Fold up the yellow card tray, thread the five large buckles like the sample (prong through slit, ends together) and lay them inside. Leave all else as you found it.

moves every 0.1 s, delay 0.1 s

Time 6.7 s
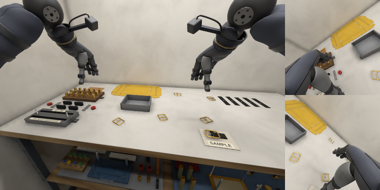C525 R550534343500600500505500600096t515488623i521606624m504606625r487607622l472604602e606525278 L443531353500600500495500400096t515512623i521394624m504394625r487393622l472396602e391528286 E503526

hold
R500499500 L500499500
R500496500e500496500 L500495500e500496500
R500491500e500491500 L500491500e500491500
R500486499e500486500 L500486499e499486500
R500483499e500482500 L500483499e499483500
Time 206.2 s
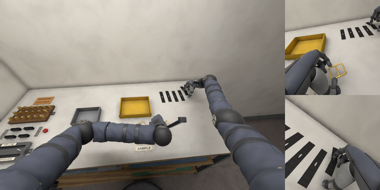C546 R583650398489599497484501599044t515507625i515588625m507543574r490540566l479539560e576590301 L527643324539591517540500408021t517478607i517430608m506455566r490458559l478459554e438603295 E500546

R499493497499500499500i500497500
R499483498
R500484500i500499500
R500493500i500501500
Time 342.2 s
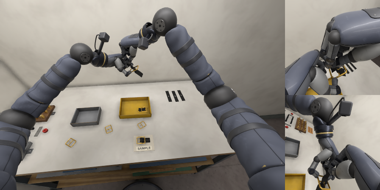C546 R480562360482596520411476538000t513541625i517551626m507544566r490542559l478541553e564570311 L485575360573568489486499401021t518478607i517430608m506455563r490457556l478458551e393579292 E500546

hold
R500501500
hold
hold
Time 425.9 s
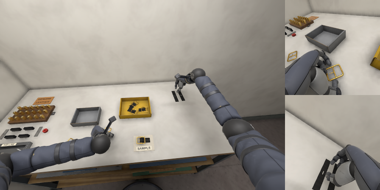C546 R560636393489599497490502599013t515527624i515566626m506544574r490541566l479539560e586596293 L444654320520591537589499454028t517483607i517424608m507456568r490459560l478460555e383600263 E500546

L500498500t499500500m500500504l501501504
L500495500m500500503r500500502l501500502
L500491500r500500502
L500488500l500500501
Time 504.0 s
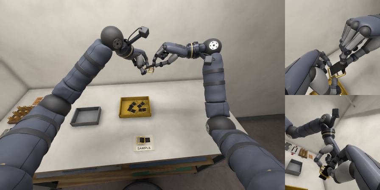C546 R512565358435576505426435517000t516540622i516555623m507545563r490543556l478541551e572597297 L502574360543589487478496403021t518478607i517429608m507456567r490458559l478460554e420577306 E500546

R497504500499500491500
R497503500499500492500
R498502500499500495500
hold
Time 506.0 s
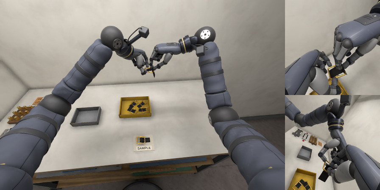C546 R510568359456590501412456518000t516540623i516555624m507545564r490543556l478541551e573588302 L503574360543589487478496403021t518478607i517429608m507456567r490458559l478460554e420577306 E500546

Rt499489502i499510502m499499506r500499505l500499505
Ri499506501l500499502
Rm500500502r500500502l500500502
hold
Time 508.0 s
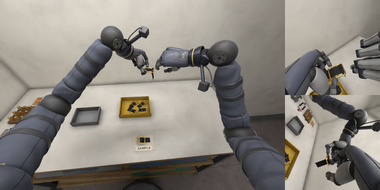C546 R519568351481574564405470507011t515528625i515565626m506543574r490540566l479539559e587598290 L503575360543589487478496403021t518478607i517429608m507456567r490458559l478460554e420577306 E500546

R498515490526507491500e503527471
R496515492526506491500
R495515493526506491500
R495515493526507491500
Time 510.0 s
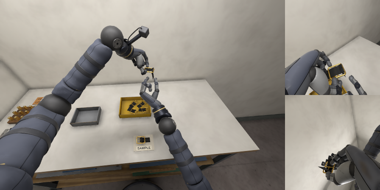C546 R508582351519446582403500523011t515528625i515565626m506543574r490540566l479539559e557634240 L503574360543589487478496403021t518478607i517429608m507456567r490458559l478460554e420577307 E500546

R503489513499501498500 Lt499494498i501508497m499500500
R503489514 Lt500492497i502510496m500500498r500500498l500499499
R503491511 Lm500500497l501499498
R501494506 Lr500499497
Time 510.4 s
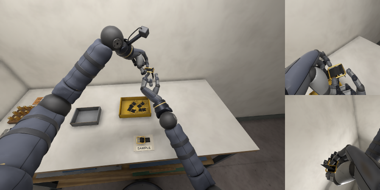C546 R509578356519446582403502524011t515528625i515565626m506543574r490540566l479539559e560632246 L502574360543589487478496403021t517478607i517430608m506456566r490458558l478459553e420577306 E500546

Lm500499498l500499498
hold
hold
R500500500500501499500t500505500i500495500
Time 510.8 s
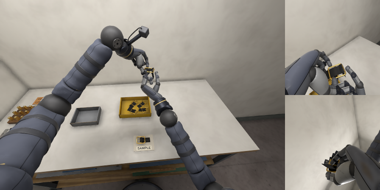C546 R509577357519446582403502524011t515528625i515565626m506543574r490540566l479539559e561632249 L502574360543589487478496403021t517478607i517430608m506455563r490457556l478458551e420577307 E500546

Rt500506500
Rt500506500i501494500
Rt500506500i501494500
Rt500506500i501494500
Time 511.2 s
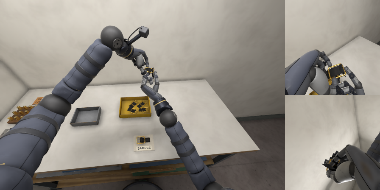C546 R509577357519446582403503525002t515534625i516560626m506543574r490540566l479539559e561632249 L502574360543589487478496403021t517478607i517430608m506455563r490457556l478458551e420577306 E500546

Rt500506500i500494500
Rt500506500i500494500
Rt501505498i501495498
Rt501509497i502490497m500500497r500500498l500500498
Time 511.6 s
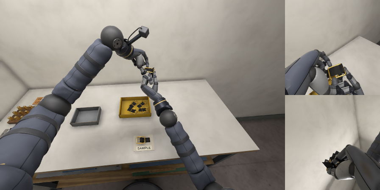C546 R509577357519446582403503525000t515540625i516554626m506543574r490540566l479539559e561632249 L502574360543589487478496403021t517478607i517430608m506455563r490457556l478458551e420577306 E500546

Rt501511497r500500497
Rm500500497l500500497
Rm500500497r500500497
Ri501492497m500500497r500500497l500500498
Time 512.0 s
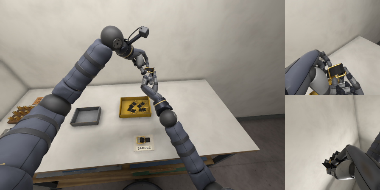C546 R509577357519446582403503525000t515539626i517552626m506544571r490540563l479540556e561632249 L503574360543589487478496403021t517478607i517430608m506455563r490457556l478458551e420577307 E500546

R499500500500499500500m500500497r500500497l500501498
R498501500500495500500m500500497r500501498l500501498
R498502500500491500500t500513497i501491497l500501498
R498502500500491500500m500501498r499501499
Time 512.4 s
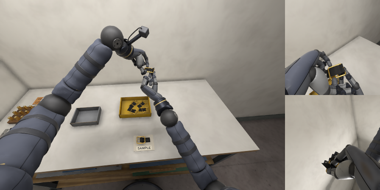C546 R508577357515446583402503520000t515538626i517552626m506544567r491540560l479540554e563631250 L503574360543589487478496403021t517478607i517430608m506455563r490457556l478458551e420577307 E500546

R496501501500493500500r499501499
R497500501500496500500t501513496
Rr500501499
Rt501514496i502489496
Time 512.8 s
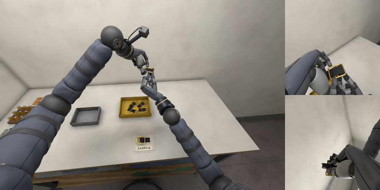C546 R507578357508446584401503511000t515539626i517552626m506545565r490541559l478541553e570629253 L502574360543589487478496403021t517478607i517430608m506455563r490457556l478458551e420577306 E500546

hold
R500500500t501514496
R498499500
R496498500500501500500
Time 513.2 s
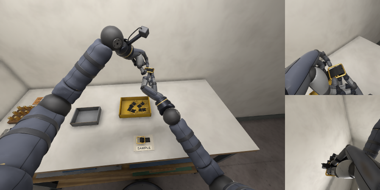C546 R507578357508446584401503511000t515539626i517552626m506545565r490542558l478541553e570629253 L502574360543589487478496403021t517478607i517430608m506455563r490457556l478458551e420577307 E500546

R495498501500502500500
R495498501
R496499500
hold
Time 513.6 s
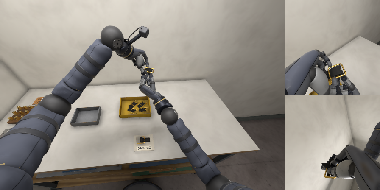C546 R505577358510446584401503513000t515539626i517552626m506545565r490542558l478541553e568630254 L503574360543589487478496403021t517478607i517430608m506455563r490457556l478458551e420577307 E500546

R500500500
hold
hold
R499500500500498499500
R498500501499496498500
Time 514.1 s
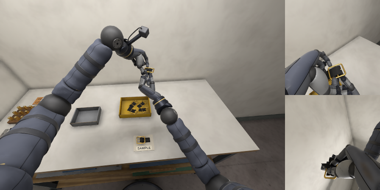C546 R505577358509446584401503513000t515539626i517552626m506545565r490542558l478541553e567630254 L502574360543589487478496403021t517478607i517430608m506455563r490457556l478458551e420577307 E500546

R497500501499495499500
R497500501500496500500
R496501500
R496501500500499501500
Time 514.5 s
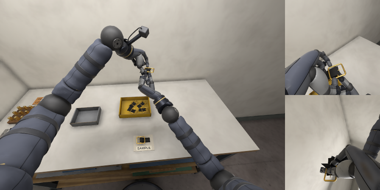C546 R503577358503446584400504507000t515539626i517552626m506545565r490542558l478541553e572628257 L502574360543589487478496403021t518478607i517430608m506455563r490457556l478458551e420577306 E500546

R497500500500499502500t501512497i501492498m500500501
Rr500500501l501500501
Rm500499502r500500502
Ri501491497l500499502
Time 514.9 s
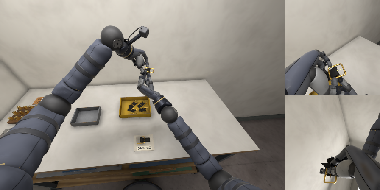C546 R502577358504446584400502506000t515540626i517553626m506545566r490542559l479541553e571628257 L502574360543589487478496403021t518478607i517430608m506455563r490457556l478458551e420577307 E500546

Rt501511497i501491497l501500501
Rt500505498i500496499m500500502r500499502l500500502
R500501500t500496499i499506500m500500505r500500502l500500502
R502503499t501489498i498515501m500500506r500500502 Lt501492497
R503504497t501488498i499515499m500500505r500500502l500500502
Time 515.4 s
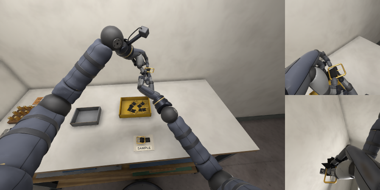C546 R502578358504446584400502506000t515538626i516554626m506543571r490541562l478540556e571628257 L503574360543589487478496403021t518478607i517430608m506455563r490457556l478458551e420577307 E500546

R503506491t500491499i499510498r500500502
R503509486t500496500i500503499r500500502l500500502
R504514479r500500502
R506515474498501500500
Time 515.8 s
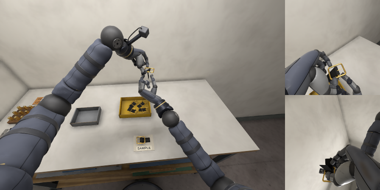C546 R504581354504446584400503506013t515527624i515566625m506544574r490541564l478540558e571629252 L502574360543589487478496403021t518478607i517430608m506455563r490457556l478458551e420577306 E500546

R515510476489504501500t500501500r500499501l501499501
R524502480479508502500 L499501500
R527500486474509503500r500499501e526492499 L491508499501496501500
R525501491473509504500e515493507 L480518498501491501500
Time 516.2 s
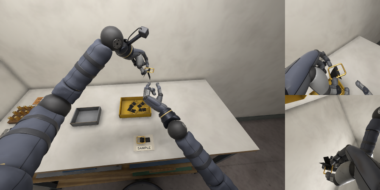C546 R512585345511465593401503513012t515528624i515566626m506544574r490541566l479539559e578630242 L502575360543589487479496402021t518478607i517430608m506455563r490457556l478458551e420577307 E500546

R521502495473510505500e505496514 L466530497501488500500
R519503498473510505500e496498519 L456539497501487500500
R519503501474510506500e489498525 L452543497501487501500
R519503503474510508500 L453544497500488501500
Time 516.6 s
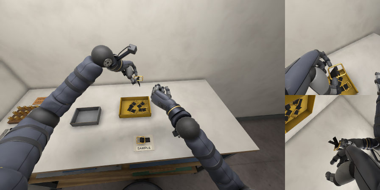C546 R522588343526505597403503525012t515528624i515566626m506544574r490540566l479539559e582628248 L487589359544590497497498400021t518478607i517430608m506455563r490457556l478458551e408585299 E500546

R520503502474510509500 L456545497500489501500
R520503501474510509500 L457546497501489501500
R519504502475510510500 L457547497501488501500
R518504504475510511500 L457548497500488501500
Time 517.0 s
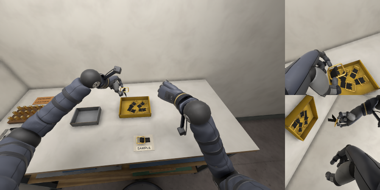C546 R530590343535544583408502538012t515528624i515566626m506544574r490540566l479539559e575626260 L467609358542590505514499401021t518478607i517430608m506455563r490457556l478458551e394594283 E500546

R518504506475510512500e494485532 L460550497500489501500e479510466
R518504507476511513500e498483530 L465550498501489501500e484509469
R518505507477511513500e502484525 L476543498501491501500
R517505507477510514500e507484522 L486533498500493501500t500491497i501510496
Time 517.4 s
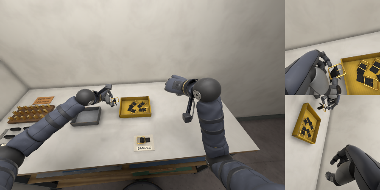C546 R538594345534576555414501551012t515528624i515566626m506544574r490540566l479539559e572620273 L451630357540591513530500405021t518478607i517430608m506455563r490457556l478458551e386599269 E500546

R517505507478509515500e516482518 L494518499t500492497i501509496
R517505507479510517500e524481513
R516504507480510517500e528481509
R514503507481509517500e527482506
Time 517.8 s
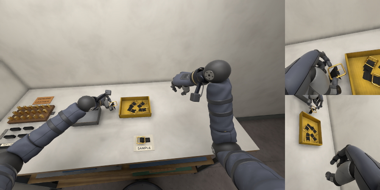C546 R544597346519596522422501563012t515528624i515566626m506544574r490540566l479539559e578612281 L448637357539591515535500406021t518478607i517430608m506455563r490457556l478458551e385602265 E500546

R509502505485508515500e522486502
R505502503489506511500e515491500
R502501501494503506500e508496500
hold
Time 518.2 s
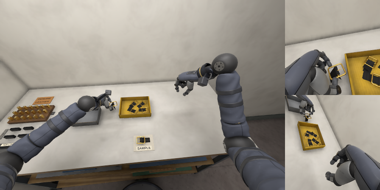C546 R547598348501600500429500570012t515528624i515566626m506544574r490540566l479539559e587606283 L448637357539591514535500406021t518478607i517430608m506455563r490457556l478458551e385602265 E500546

hold
hold
L510503503500499503500
L519507505498499506500
L523507507497500509500t500491497i502510496
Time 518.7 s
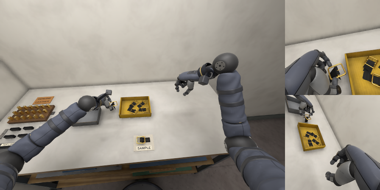C546 R547598348500600500429500571012t515528624i515566626m506544574r490540566l479539559e588606283 L450637358537592515535501406021t518478607i517430608m506455563r490457556l478458551e387603267 E500546

L523505508496500512500t499492498i501509497
L522504507496500512500
L520504506497500511500t500492497
L518505506497500510500
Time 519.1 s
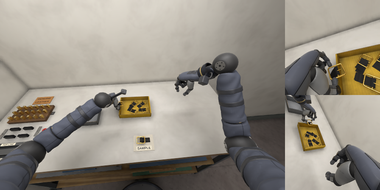C546 R547598348500600500429500571012t515528624i515566626m506544574r490540566l479539559e588606283 L458640360523597509535501406021t518478607i517430608m506455563r490457556l478458551e398605276 E500546

L517506505498500508500
L516508505499500504500
L515510505500500500500
L512511503501500496500
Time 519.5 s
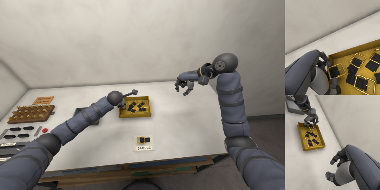C546 R547598348500600500429500571012t515528624i515566626m506544574r490540566l479539559e588606283 L465643363511599506535502406021t518478607i517430608m506455563r490457556l478458551e408606283 E500546

L509510502502500493500
L504506502502500495500
hold
hold
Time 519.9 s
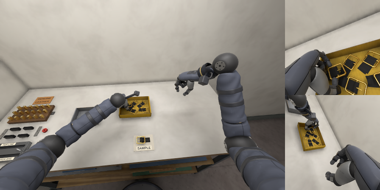C546 R547598348500600500429500571012t515528624i515566626m506544574r490540566l479539559e588606283 L470647364518598508535501406021t518478607i517430608m506455563r490457556l478458551e410609282 E500546

L500500499
L501500499e498497501
L504501501501500498500
L506502503501500496500
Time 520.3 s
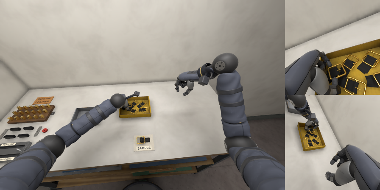C546 R547598348500600500429500571012t515528624i515566626m506544574r490540566l479539559e588606283 L470647364518598508535502406021t518478607i517430608m506455563r490457556l478458551e410608282 E500546

L505505501502500493500
L502507500503500490500
L498509499504500488500
L497511499504500488500t500490497i502511496
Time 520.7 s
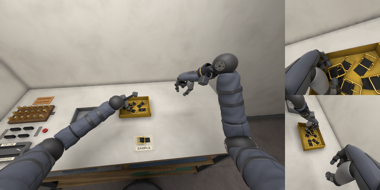C546 R547598348500600500429500571012t515528624i515566626m506544574r490540566l479539559e588606283 L472648365530595512535501406021t518478607i517430608m506455563r490457556l478458551e409610280 E500546

L497513499502500491500t500488496i502513495
Lt500486495i503514494
Lt500484494i503516493
Lt500483494i503517492
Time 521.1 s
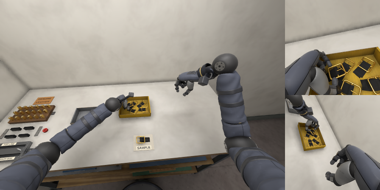C546 R547598348500600501429500571012t515528624i515566626m506544574r490540566l479539559e587606284 L472648366537592516534503406021t518478607i517430608m506455563r490458555l478458550e406611277 E500546

L498515498498499498500t500482493i503518491
L500511499496499504500
L501506500494499511500
L502502500494499514500
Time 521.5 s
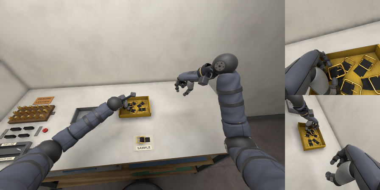C546 R547598348500600500429500571012t515528624i515566626m506544574r490540566l479539559e588606283 L472648366529595513535502406021t517478607i517430608m506455563r490457556l478458550e408611278 E500546

L502497500494500514500
L502496500497500509500t500486495i502514494m500500499r500499499
L501497500499500503500t500491497i501510496
Lt500492497i501509496
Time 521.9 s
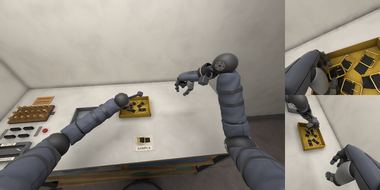C546 R547598348500600500429500571012t515528624i515566626m506544574r490540566l479539559e588606283 L472648365513599507535502406021t517478607i517430608m506455563r490457556l478458551e414608284 E500546

hold
L500500500500500501500
L500501500498500507500
L500502500495500513500e514492515
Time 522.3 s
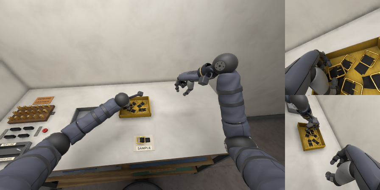C546 R547598348500600500429500571012t515528624i515566626m506544574r490540566l479539559e588606283 L472648365511599506535502406021t517478607i517430608m506455562r490456555l478458551e414608284 E500546

L500505500495500514500
R500500500 L500507501496500512500
L499507500497500509500
L499505499498500506500
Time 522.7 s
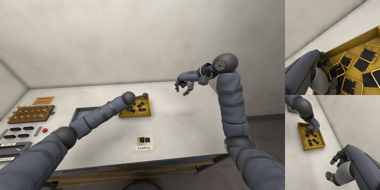C546 R547598348500600500429500571012t515528624i515566626m506544574r490540566l479539559e588606283 L471650365493600499535502406021t517478607i517430608m506455562r490456555l478458551e420606289 E500546

L499503499
L500501500500500501500
hold
hold
hold
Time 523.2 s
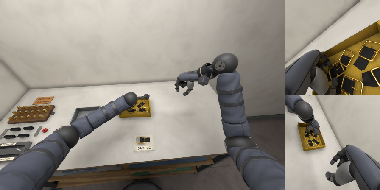C546 R547598348500600500429500571012t515528624i515566626m506544574r490540566l479539559e588606283 L471651365489599498534502406021t517478607i517430608m506455562r490456555l478458551e422605291 E500546

hold
L500501500t500494498i501506498
Lt500498500i500502500
L500496500t500501500i500499500
L500488500t500503500i500498500
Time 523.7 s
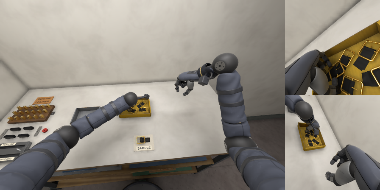C546 R547598348500600500429500571012t515528624i515566626m506544574r490540566l479539559e588606283 L471651365489599498534502406021t517478607i517430608m506455562r490456555l478458551e422605290 E500546

L500471500t499504500i500496500
L500455500t499504500i499495500m500501503r500501502l500501501e495485511
L500447500t499502499m500501506r500503504l501503503e496480514
L499448500r500502504l500501504e498481513
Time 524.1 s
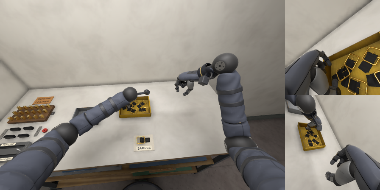C546 R547598348500600500429500571012t515528624i515566626m506544574r490540566l479539559e588606283 L471640365489599499534503406027t517483607i517426608m506455563r490457556l478458551e421602293 E500546

L500468500m500500506r500501507l500501503e500488508
L500489500m500500506r500501505l500499504
Lr500501504l501501504
Lm500500503r500500502l501501504
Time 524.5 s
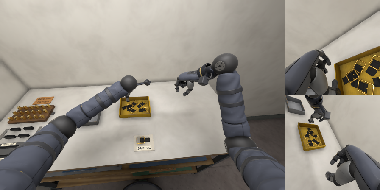C546 R547598348500600500429500571012t515528624i515566626m506544574r490540566l479539559e588606283 L471626365489599498534503406028t516483607i516424608m506456571r490459563l478460556e420597297 E500546

Rt500496500i500504500 L499499499t499503502i499496502r500500502
Rt500487500i500512500 L495490497500505499500t499508510i499488514
Rt500480500i500520500 L488481494500510499500t499513516i499487516
Rt500477500i500522500 L474474488500515498500t497513514i500491511
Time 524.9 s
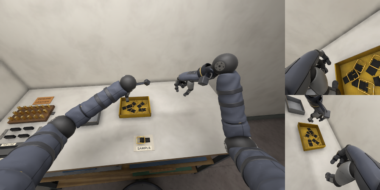C546 R547598348500600500429500571019t515523625i516571626m506544574r490540566l479539559e588606283 L470624364489599499532502405034t516486610i515418614m506456574r490460566l479461559e418596296 E500546

L462472482500519497500t502508507i500496504
L455474478500520497500t501503502i500497501
L453478477499520498500
L453480477499519498500t499501500e444481463
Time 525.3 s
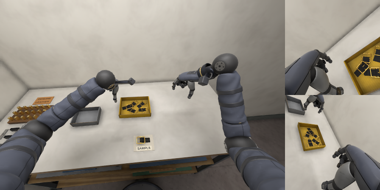C546 R547598348500600500429500571052t515501625i515592626m506544574r490540566l479539559e588606283 L456613357492600502507502400052t516499624i515408625m506456574r490460566l479461560e399593288 E500546

L453482477499519497500
L452483477498520497500
L452484477498520498500
L451484477498521498500
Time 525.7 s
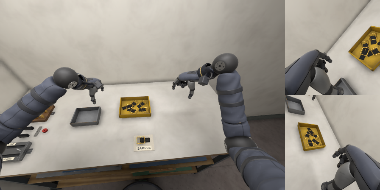C546 R547598348500600500429500571053t515500625i516593626m506544574r490540566l479539559e588606283 L435605347496600502477501403053t515500624i515407625m506456574r490460566l479461560e376583271 E500546

L454485477498522497500
L466489483499519498500
L479494490499514498500
L491498496499508499500
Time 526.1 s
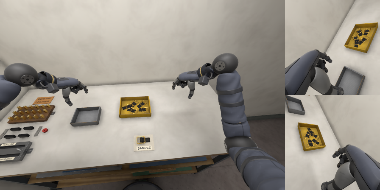C546 R547598348500600500429500571053t515500625i516593626m506544574r490540566l479539559e588606283 L417598338499600501449501414054t515500624i515407625m506456574r490460566l479461560e364571253 E500546

hold
L500500500
L500500500
hold
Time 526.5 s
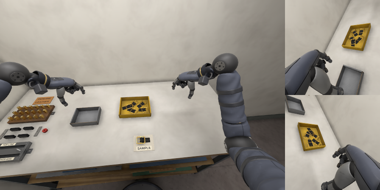C546 R547598347500600500429500571053t515500625i516593626m506544574r490540566l479539559e588606283 L414598337500600500443500418054t515500624i515407625m506456574r490460566l479461560e363569250 E500546

hold
hold
hold
hold
